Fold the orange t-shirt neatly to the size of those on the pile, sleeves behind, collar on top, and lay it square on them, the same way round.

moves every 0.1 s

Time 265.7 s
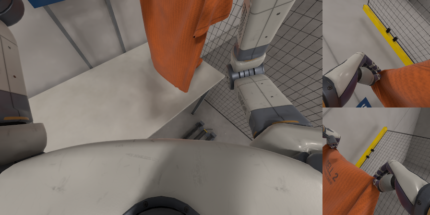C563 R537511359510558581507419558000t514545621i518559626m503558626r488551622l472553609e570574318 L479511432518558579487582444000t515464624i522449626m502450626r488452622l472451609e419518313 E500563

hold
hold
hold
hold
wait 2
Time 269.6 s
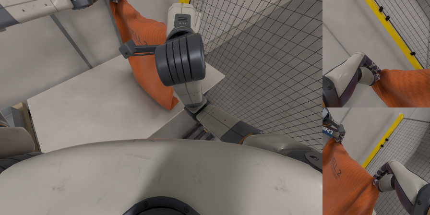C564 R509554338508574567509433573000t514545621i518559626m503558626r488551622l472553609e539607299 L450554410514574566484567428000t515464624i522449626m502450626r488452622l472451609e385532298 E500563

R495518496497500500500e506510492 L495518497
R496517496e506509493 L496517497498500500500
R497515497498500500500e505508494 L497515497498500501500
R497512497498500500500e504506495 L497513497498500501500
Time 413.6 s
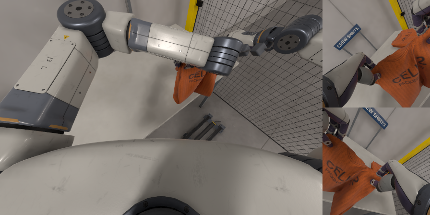C563 R567585357485596525450470581003t522539624i516560626m504555625r488549622l473551609e636544260 L524585341491596528529529409005t516461624i516440626m503443627r487450623l472450609e455541321 E500563

hold
hold
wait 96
B501498501
B505493504
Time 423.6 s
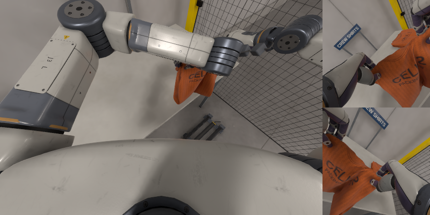C563 R567584357485596526450470581003t523540624i516560626m504555625r488549622l473551609e637544259 L525584341491596528529529409005t516461624i516440626m503443627r487450623l472450609e455541322 E500563

B511487508
B516480512
B520474515
L502501502500499500500 B525469518
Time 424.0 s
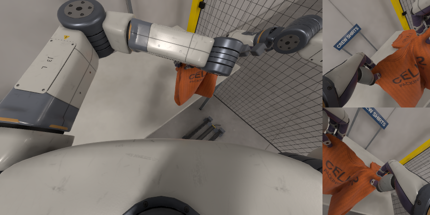C563 R567585357485596525450470581003t523540624i516560626m504555625r488549622l473551609e635544257 L525584341491596528529529409005t516462624i516441626m503443627r487450623l472450609e454541321 E500563

L501500501 B529463521
B531457524
B534452527
Lm502513494 B536448529
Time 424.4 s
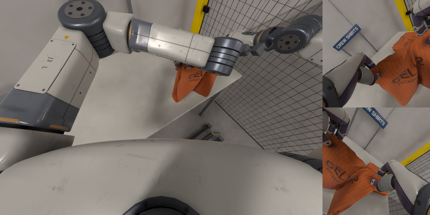C563 R567585357485596525450470581002t524540624i516559626m504554625r488549622l473551609e634544257 L525584341491596528530530409005t516462624i516441626m503443627r487450623l472450609e454541320 E500563

B537443531
Lt504467483 B538440532
B538438533
B535437533
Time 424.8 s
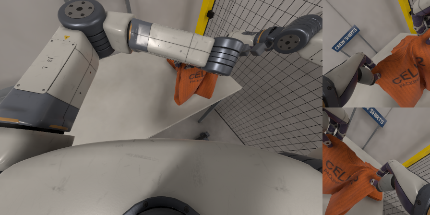C564 R567585357485596525450471581002t524540623i516559626m504554625r488549622l473551609e633544256 L525585341491596528529529409005t516462624i516441626m504443627r487450623l472450609e453541320 E500563

B534435533
B532436532
B530437532
B528439531
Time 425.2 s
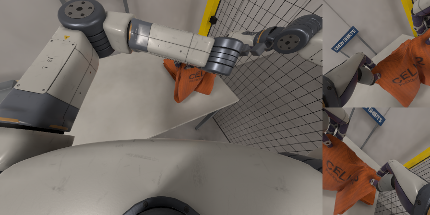C563 R567585357485596525450470581002t525540623i516559626m504554625r488549622l473551609e633544257 L525584341491596528529530409005t516462624i516441626m504443627r487450623l472450609e453541321 E500563

B525441529
B521445526
B518451524
B515456521
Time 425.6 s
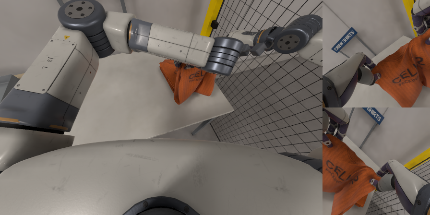C564 R567585357485596525450470581001t525540623i516559626m504554625r488549622l473551609e634544258 L524585341491596528529529409005t516462624i516441626m504443627r487450623l472450609e453541321 E500563

B512463518
B510469515
B507476512
B504484508
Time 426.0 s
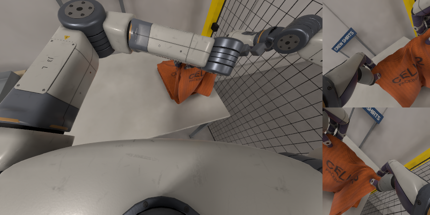C564 R567585357485596525450470581001t525540623i516559626m504554625r488549622l473551609e635544259 L525585341491596528529529409005t516462624i516441626m504443627r487450623l472450609e454541321 E500563

B502492504
hold
L497499499
hold
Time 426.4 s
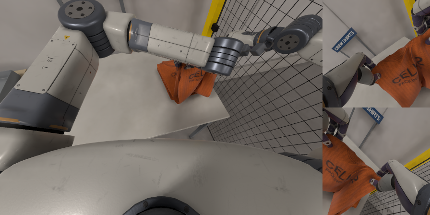C563 R567585357485596525450470581001t525540623i516559626m504554625r488549622l473551609e637544260 L525584341491596528530529409005t516462624i516441626m504443627r487450623l472450609e456541322 E500563

hold
hold
hold
hold
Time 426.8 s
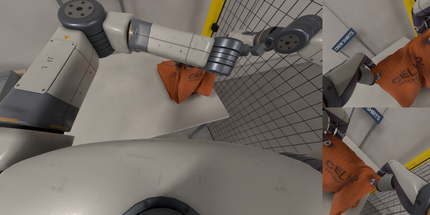C563 R567585357485596525450470581001t525540623i516559626m504554625r488549622l473551609e636544260 L525584341491596528529530409005t516462624i516441626m504443627r487450623l472450609e455541321 E500563

hold
hold
hold
hold
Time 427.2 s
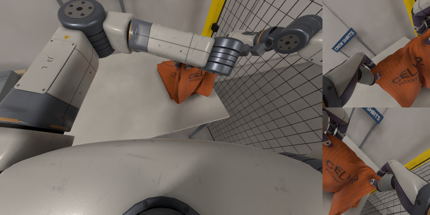C563 R567585357485596525450470581001t525540623i516559626m504554625r488549622l473551609e636544260 L525584341491596528529529409005t516462624i516441626m504443627r487450623l472450609e455541321 E500563

hold
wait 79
R501501500 L501501500
R503503499499500500500 L501503500499500500500e501494499
R505505499498501499500 L502505500e501492499
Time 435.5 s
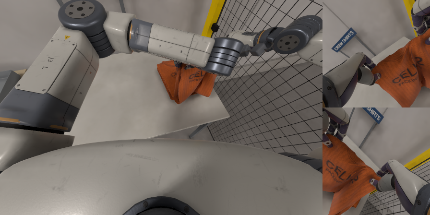C563 R567585357485596525450471581001t525540623i516559626m504554625r488549622l473551609e637545259 L525585341491596528529529409005t516462624i516441626m504443627r487450623l472450609e456540321 E500563

R505505499 L502505500499500500500e501493499
R505506499498501499500 L502506499498500499500e500499500
R506507499 L501507500498500499500e501502500
R506507499498501499500 L501507500498500499500
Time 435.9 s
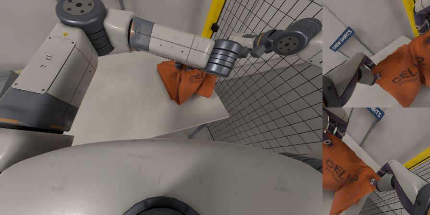C563 R569588356486596523451473583001t525540623i516559626m504554625r488549622l473551609e637545259 L526588341492596526529527408005t516462624i516441626m504443627r487450623l472450609e456539321 E500563

R506508500498501499500 L502508500497500500500
R506508500498501499500 L502508501
R505508501498501499500 L501508501498500499500
R504507501498501499500 L499508502498500499500
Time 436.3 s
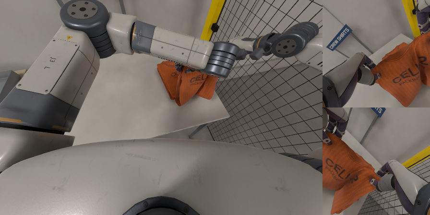C563 R571591356488597520451476584001t525540623i516559626m504554625r488549622l473551609e637545259 L527591341493597523529524407005t516462624i516441626m504443627r487450623l472450609e456541321 E500563

R503507502498501499500 L498508502498500499500
R503507502498501499500 L499508502498499500500
R503507502499502499500 L499507501
R503506502499502499500 L499506501499500500500
